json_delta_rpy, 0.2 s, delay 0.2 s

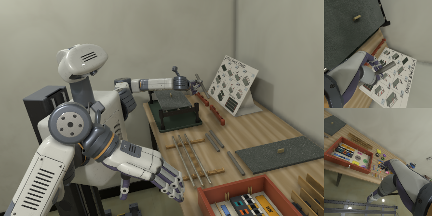R 411 -325 1184, 5 3 -100, 95 29 6, 96, tips 15 -12 123, 21 106 124, 4 106 125, -13 107 122, -28 104 102. L 302 755 1015, 66 75 -4, 55 -44 71, 11, tips 15 -33 124, 23 -58 125, 6 -59 125, -10 -42 56, -22 -42 51. Base. Camera 607 -710 1572, -32 85 -42, 95 31 -11

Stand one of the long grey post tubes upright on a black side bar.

{"left": {"position": {"x": -32.8, "y": 40.9, "z": 11.9}, "rotation": {"roll": 5.8, "pitch": 3.1, "yaw": -0.1}, "grip": 0.00}}
